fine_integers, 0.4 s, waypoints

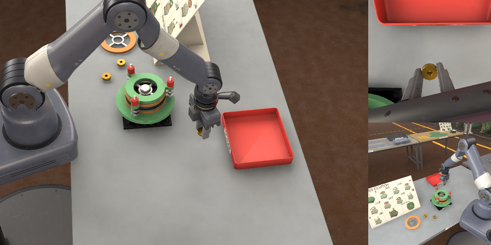R 522 -160 860, 1 0 -100, 0 -100 0, 28. Base. Camera -95 -1137 2277, 31 56 -77, 90 -44 5
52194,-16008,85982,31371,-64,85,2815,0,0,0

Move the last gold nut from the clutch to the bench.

52352,-16758,81904,30982,-4721,94,0,-19,11,0
